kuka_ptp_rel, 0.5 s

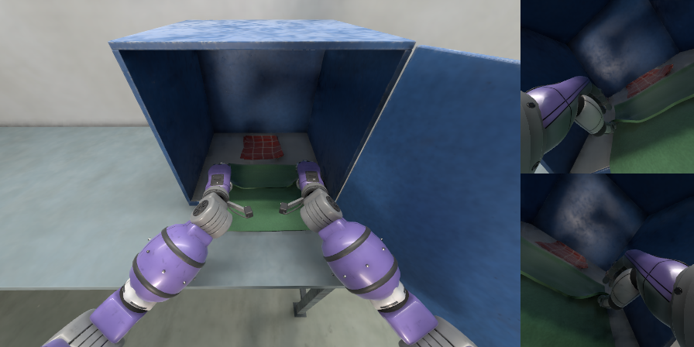R joints 39 22 -30 111 -26 -53 51, 587 -136 874, 60 -5 -80, 80 -6 60, 25, tips 15 27 124, 21 67 125, 4 67 125, -13 68 121. L joints 41 22 -37 112 -31 -59 57, 575 111 874, 60 6 -80, -80 -8 -60, 25, tips 15 -27 124, 21 -67 125, 4 -67 125, -12 -67 121. Torso joints 422. Base. Head 0 45. Camera 171 0 1306, 71 0 -71, 0 -100 0

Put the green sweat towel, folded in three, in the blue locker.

R: PTP_REL {A1 0.31, A2 -0.20, A3 -0.09, A4 -0.59, A5 0.06, A6 0.14, A7 -0.01}
R: GRIP(25.2)
L: PTP_REL {A1 0.25, A2 -0.07, A3 0.04, A4 -0.56, A5 0.21, A6 0.26, A7 0.05}
L: GRIP(25.5)
SET_base({forward -67.5, left -2.8, turn_left 0.00})
